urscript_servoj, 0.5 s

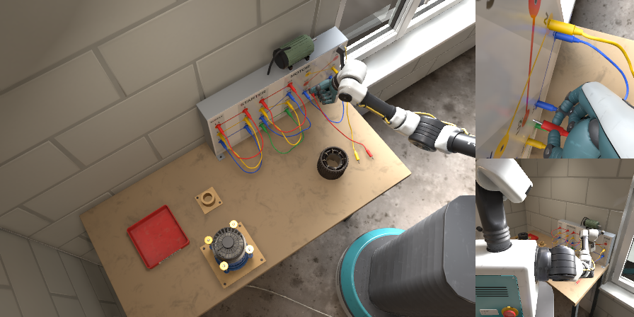R joints 39 28 72 23 -89 147, 618 -471 154, 83 20 -52, -43 -38 -82, 0, tips 17 35 106, 19 56 108, 7 45 63, -10 43 56, -22 42 51. Torso joints 422. Base. Camera 642 347 1418, 13 -37 -92, -97 -23 -5
servoj([0.6869, 0.4847, 1.2642, 0.3931, -1.5473, 2.5620])
rq_move(254)
set_thumb([0.017, 0.035, 0.106])
set_index([0.019, 0.056, 0.108])
set_middle([0.007, 0.045, 0.063])
set_ring([-0.010, 0.043, 0.056])
set_little([-0.022, 0.042, 0.051])
set_torso([0.422])
set_base([0.000, 0.000, 0.0000])

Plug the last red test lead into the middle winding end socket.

servoj([0.7443, 0.4790, 1.1754, 0.3746, -1.5302, 2.5300])
rq_move(255)
set_thumb([0.018, 0.040, 0.104])
set_index([0.020, 0.050, 0.105])
set_middle([0.007, 0.044, 0.063])
set_little([-0.021, 0.042, 0.051])
set_base([0.000, 0.000, -0.0001])
